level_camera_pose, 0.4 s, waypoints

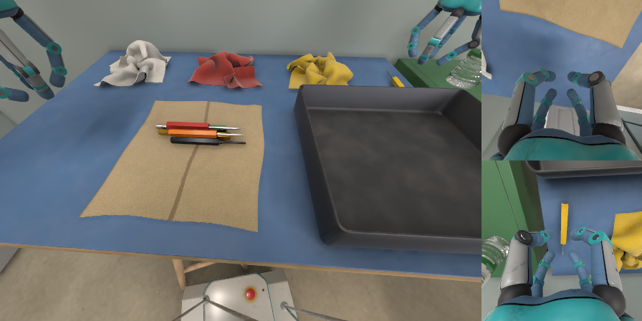R 406 168 423, -2 100 -1, -64 0 77, 38, tips 0 -26 123, 26 0 123, 0 26 123, -26 0 123. L -284 134 239, 0 100 0, 82 0 -57, 29, tips 0 21 123, 21 0 123, 0 -21 123, -21 0 123. Base. Head -9 52. Camera 253, 0 79 62, 100 0 0
R601542356498600499436500577038t500500500i500500500m500500500r500500500 L429534310500600500582500443029t500500500i500500500m500500500r500500500 B500500500 E500500

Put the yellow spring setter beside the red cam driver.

R601543356498600499437500578034t500502499i497500499m500496499r504500499
